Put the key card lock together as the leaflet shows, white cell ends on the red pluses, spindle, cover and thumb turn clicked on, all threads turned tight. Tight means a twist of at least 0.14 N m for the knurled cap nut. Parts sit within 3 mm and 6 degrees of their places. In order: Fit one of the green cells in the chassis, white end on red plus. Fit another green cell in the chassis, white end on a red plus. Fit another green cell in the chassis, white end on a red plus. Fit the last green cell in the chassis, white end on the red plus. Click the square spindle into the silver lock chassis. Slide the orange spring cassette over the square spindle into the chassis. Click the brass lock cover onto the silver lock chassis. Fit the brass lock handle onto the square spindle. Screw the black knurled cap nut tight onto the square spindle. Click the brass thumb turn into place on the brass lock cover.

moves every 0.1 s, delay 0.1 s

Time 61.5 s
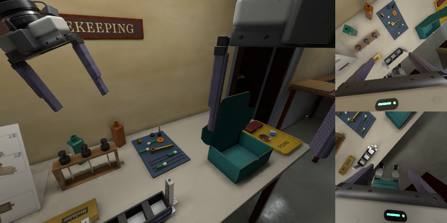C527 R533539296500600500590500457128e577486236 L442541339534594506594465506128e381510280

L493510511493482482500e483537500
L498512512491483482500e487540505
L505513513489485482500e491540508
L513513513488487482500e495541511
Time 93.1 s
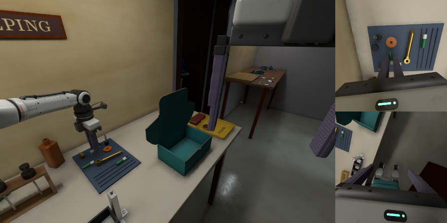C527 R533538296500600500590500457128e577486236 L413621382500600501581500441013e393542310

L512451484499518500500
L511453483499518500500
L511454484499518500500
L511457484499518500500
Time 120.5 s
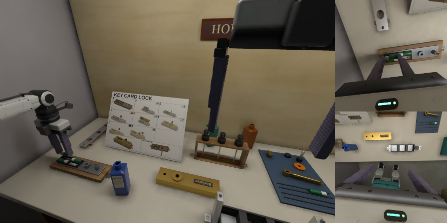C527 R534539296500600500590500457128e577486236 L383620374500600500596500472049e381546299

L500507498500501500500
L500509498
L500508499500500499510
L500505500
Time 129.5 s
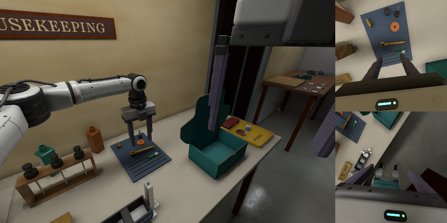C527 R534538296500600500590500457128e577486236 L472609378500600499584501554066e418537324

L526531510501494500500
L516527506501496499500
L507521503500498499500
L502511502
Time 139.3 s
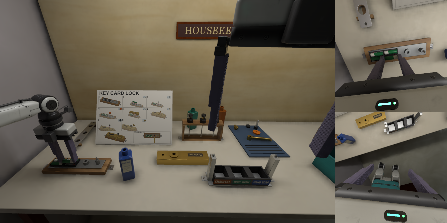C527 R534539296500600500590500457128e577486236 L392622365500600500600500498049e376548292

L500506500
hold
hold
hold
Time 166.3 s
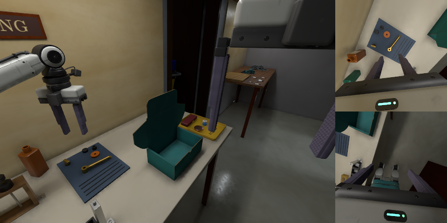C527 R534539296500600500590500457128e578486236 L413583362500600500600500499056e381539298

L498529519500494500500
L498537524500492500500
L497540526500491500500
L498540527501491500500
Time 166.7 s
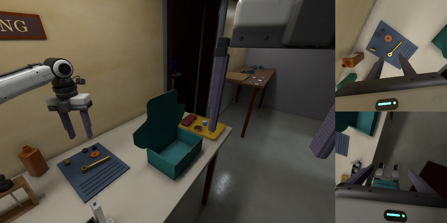C527 R534539296500600500590500457128e578486237 L413595369500600499600500508056e384540301

L498540526501491500500
L497540525501491500500
L498538521501493500500e516506515
L499535515501495500500e514505513
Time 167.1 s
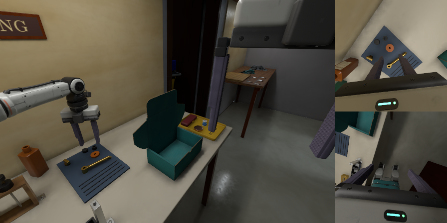C527 R534539296500600500590500457128e578486237 L412612380500600499598500521056e391542309

L499527509501497500500
L499519504
L500510501
hold
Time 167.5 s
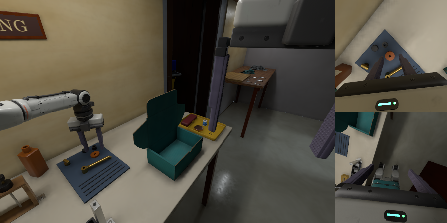C527 R534539296500600500590500457128e578486236 L411625385500600500596500526056e395545313

hold
L500499500500499500500
hold
hold
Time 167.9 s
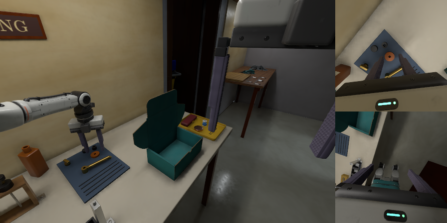C527 R534539296500600500590500457128e578486237 L411625385500600500596500527056e395545313

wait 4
L499501500
hold
hold
hold
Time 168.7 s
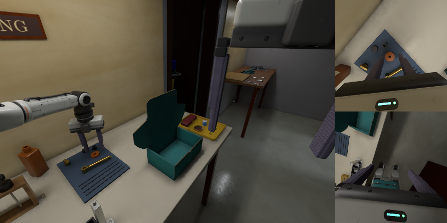C527 R534539296500600500590500457128e578486237 L411625385500600500596500527056e395545313

L497506498
L495512497
L496515498
L499514499
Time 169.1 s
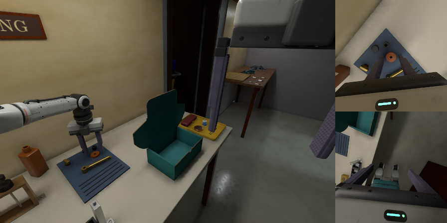C527 R534539296500600500590500457128e578486237 L410629384500600500596500527056e395546312

L501509500
L501503500
hold
L499500500500500501479
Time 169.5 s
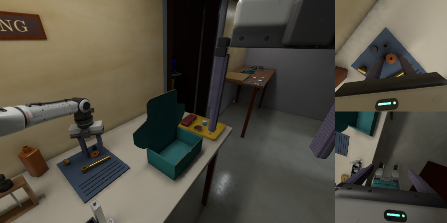C527 R534539296500600500590500457128e578486237 L410632384500600500596500527056e395547312

hold
hold
hold
hold
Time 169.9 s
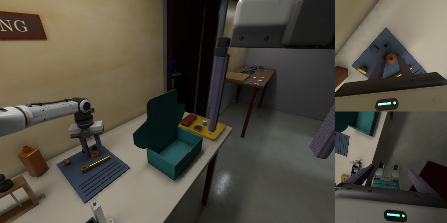C527 R534539296500600500590500457128e578486237 L410632384499600500596501527039e395547312

hold
L500498500
L501488499
L501476496500502500500
L502464490500507499500
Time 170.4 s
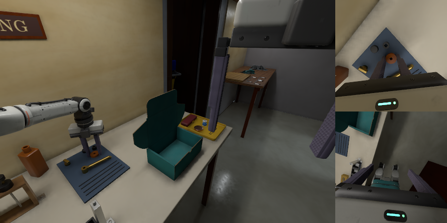C527 R534539296500600500590500457128e578486236 L410630384499600500596501527039e395547312

L503456484500511499500
L503453480500514500500
L504453477499515500500
L505454475499516500500
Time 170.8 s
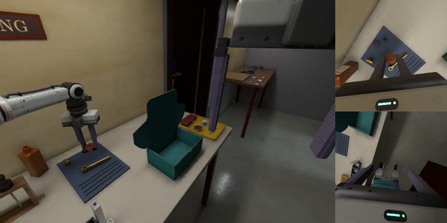C527 R534539296500600500590500457128e578486237 L411612378500600501599500512039e387543306

L505456475499517500500e490492488
L504458476499517500500
L504461477499516500500
L503471482499512500500
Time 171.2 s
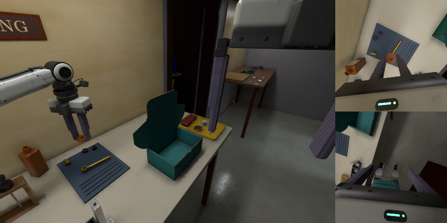C527 R534539296500600500590500457128e578486237 L413593367500600501599500487039e382541300

L503480489499508500500
L502490495
hold
hold
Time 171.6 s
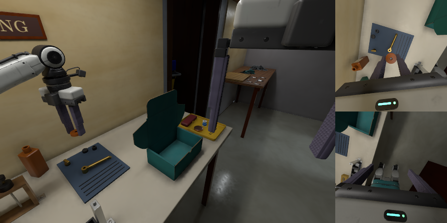C527 R534539296500600500590500457128e578486237 L414583362500600501597500475039e381540298

hold
B499500501
B497500505
B493500514
L499500499 B488500525
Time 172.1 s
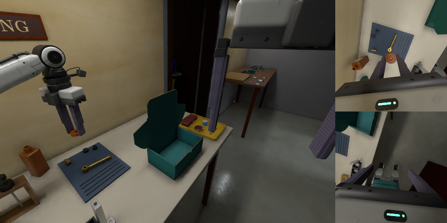C527 R534539296500600500590500457128e577486236 L414583362500600500597500475039e381540298

L498500498500500500500 B483499535
B478499544
R499500500 L499499499 B474499552
B470499560
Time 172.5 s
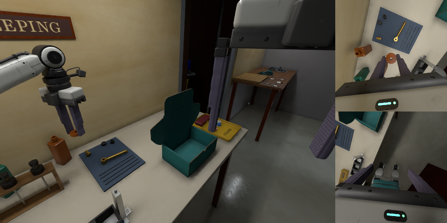C527 R534539296500600500590500457128e578486236 L414583361500600500597500475039e381540298

B467498566
R499499499 L499500499 B465497571
B463497575
B462497578
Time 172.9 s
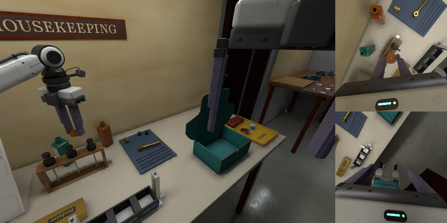C527 R534539296500600500590500457128e577486237 L413583361500600500597500475039e381540298

B461497579
B461497579
B461498578
B463498575
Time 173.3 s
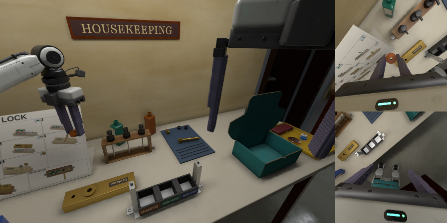C527 R533539296500600500590500457128e577486237 L413583361500600500597500475039e381540298

B465498570
B468498565
B471498559
B475498551
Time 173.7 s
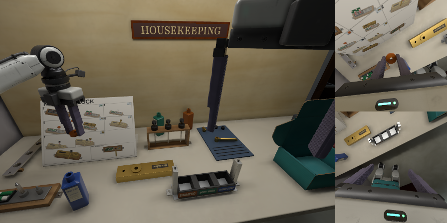C527 R533539296500600500590500457128e577486237 L413583361500600500597500475039e381540298

L501500501 B479499542
B484500533
B489500524
R501501500 L501500501 B494500514
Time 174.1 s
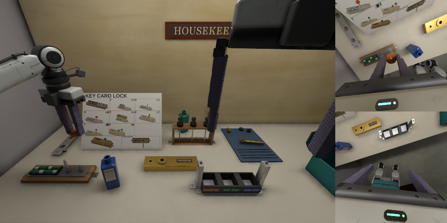C527 R533539296500600500590500457128e577486237 L414583362500600500597500475039e381540298

R502501500 L502500501
hold
hold
hold
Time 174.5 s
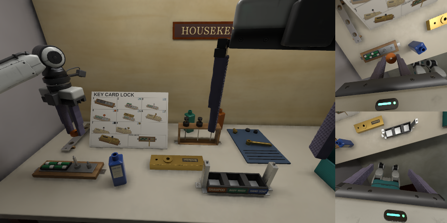C527 R534539296500600500590500457128e578486237 L414583362500600500597500475039e381540298

hold
L498496500500501500500
L495496500500504500500
L489512501500508500500
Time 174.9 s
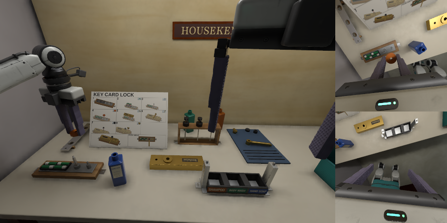C527 R534539296500600500590500457128e578486237 L413583362500600500597500474039e381540298

L483531501500511500500
L480541501500513500500
L480541501500513500500
L483538501501512500500
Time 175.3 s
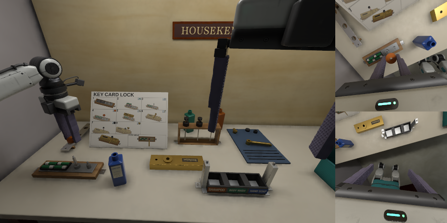C527 R534539296500600500590500457128e578486237 L407593362500600500591500460039e378543295

L486534501501509500500
L492526501500505500500
L497517500500502500500
L499509500
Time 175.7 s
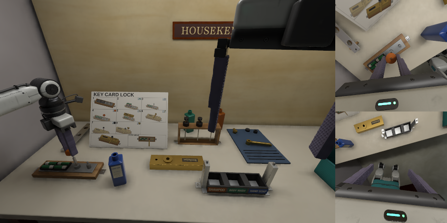C527 R534539296500600500590500457128e578486237 L401608362500600500585500447039e376546292

hold
L500500500500500500500
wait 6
L501499501
hold
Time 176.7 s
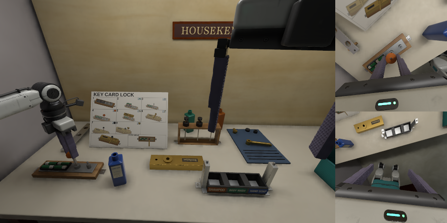C527 R534539296500600500590500457128e578486237 L401610362500600500585500447039e376547292

L500500500
hold
hold
L501506499500501500500
L501513499
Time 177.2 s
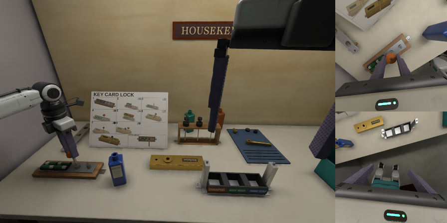C527 R534539296500600500590500457128e578486237 L401610363500600500585500447039e376547292

L501517499
L501518499
L500518500
L500518500
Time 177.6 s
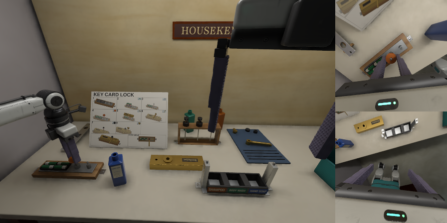C527 R534539296500600500590500457128e578486237 L402618362500600500584500446039e376547292

L500517500
L500515500
L500508500
hold
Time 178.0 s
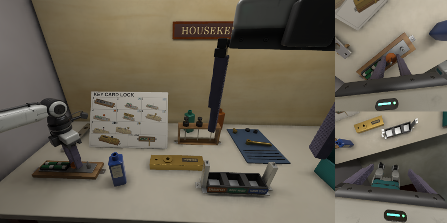C527 R534539296500600500590500457128e578486237 L401625362500600500584500446039e376548292

L500501500
hold
L500501500500500500512
hold
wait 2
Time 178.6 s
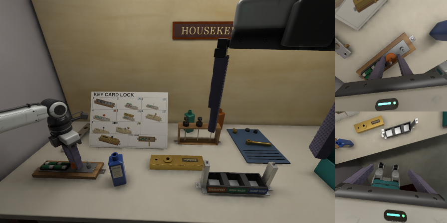C527 R534539296500600500590500457128e578486237 L401625362500600500584500446051e376548292

L500498500
L500488500
L500477501
L503470501500501500500
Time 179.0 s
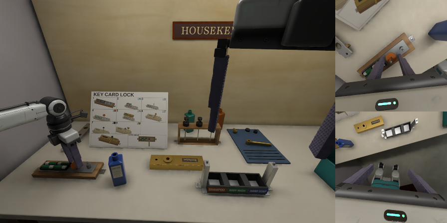C527 R534539296500600500590500457128e578486237 L401621362500600500584500446051e376548292

L508468503500503500527
L525475511500507500500
L541485519500512501500e521487528
L549495522499514501500e527484532
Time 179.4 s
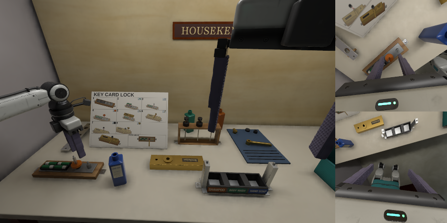C527 R534539296500600500590500457128e578486237 L409610366500600501580500440063e378546295

L550501523500514500500
L549504523500514500500
L550507521500515500500
L552509517500514499500
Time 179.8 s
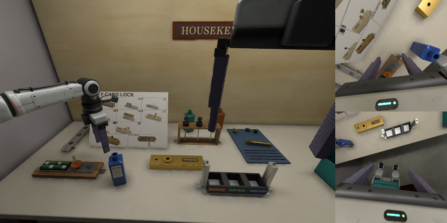C527 R534539296500600500590500457128e578486237 L431610375499600500565500424078e391541309

L552509510501514499500
L553507499501514499500e527497516
L553506491501514500500
L553504488500515500500
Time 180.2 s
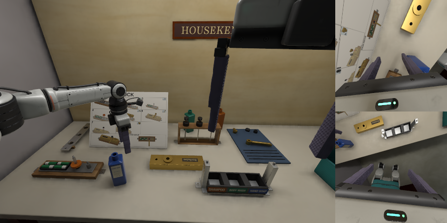C527 R534539296500600500590500457128e578486237 L454614377500600500547500412078e406540319

L553504488500515500500
L553504490500514499500
L554504492500514499500e535500511
L554505494500514500500e541498510
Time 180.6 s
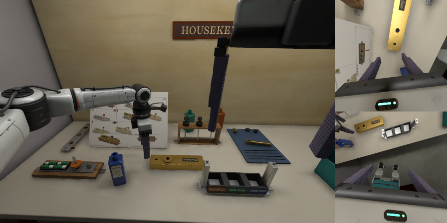C527 R534539296500600500590500457128e578486237 L477616372500600500526500403078e418540324

L554506495500514500500
L552507496500514499500
L548507497500513499500
L537508498501510499500
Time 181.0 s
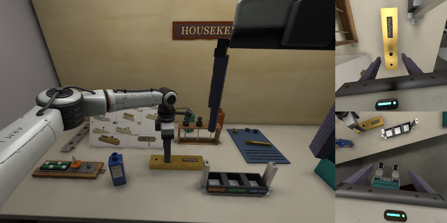C527 R534539296500600500590500457128e578486237 L500618370500600499505499400078e437541328

L524507499501506500500
L511504500
hold
L500500501500500499500
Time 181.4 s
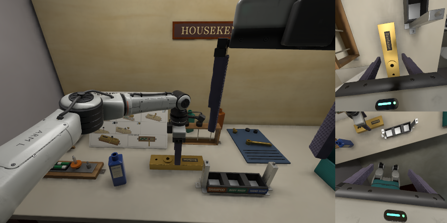C527 R534539296500600500590500457128e578486237 L510621370499600500497500400078e448544328

hold
hold
hold
hold
L499507500
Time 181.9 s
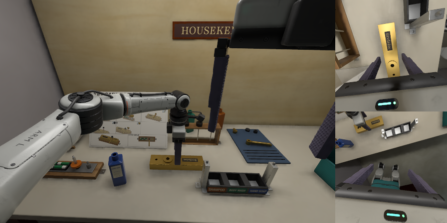C527 R534539296500600500590500457128e578486237 L510621370500600500497500400078e448544328

L499514500
L499519501e503504500
L500518501501500500500e504505501
L500516500
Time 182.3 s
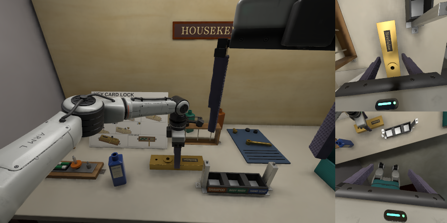C527 R534539296500600500590500457128e578486237 L509627370500600500497500400078e448546328

L500513499500500500471
L500507500500500500500
hold
hold
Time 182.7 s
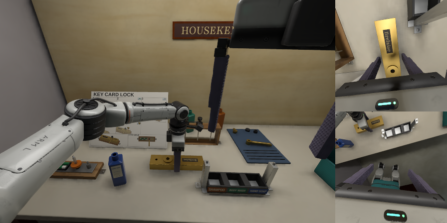C527 R534539296500600500590500457128e578486237 L509631370500600500497500400077e449548328

L500500500
hold
L499498500
L497488501500498500500
L494474503500495500500
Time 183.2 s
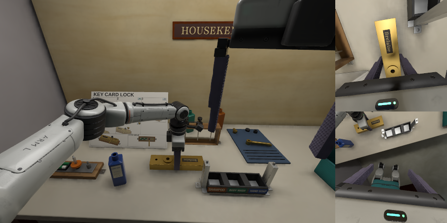C527 R534539296500600500590500457128e578486237 L509631370500600500497500400058e449548328

L486461505500489500500
L479454506500483500500
L473451508500479500500e478473497
L470453508499476500500
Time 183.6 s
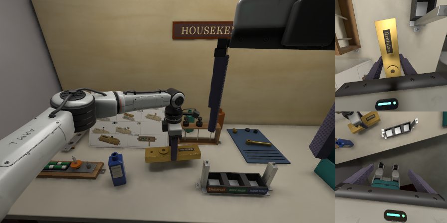C527 R534539296500600500590500457128e578486237 L503616372500600501513501401058e443541328

L467457507499474500500
L466462506500474500500
L465466506500474500500
L465471505500473500500
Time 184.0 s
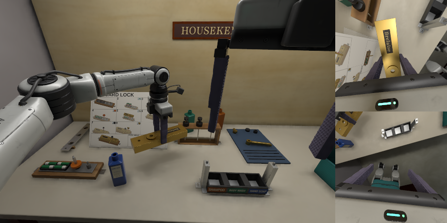C527 R534539296500600500590500457128e578486237 L489598375500600500549500413058e432532326

L465476505500473500500e479488493
L465480504500473500500e479490492
L464484503500473500500e478494492
L464488503500473500500e480498494
